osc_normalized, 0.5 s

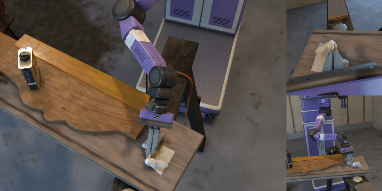R 1037 33 816, 74 7 -67, 10 -99 0, 3. Camera 1563 176 1959, -54 -17 -83, -30 95 0

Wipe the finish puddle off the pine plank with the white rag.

[-0.175, -0.032, -0.006, 0.000, 0.000, 0.000, 0.91]
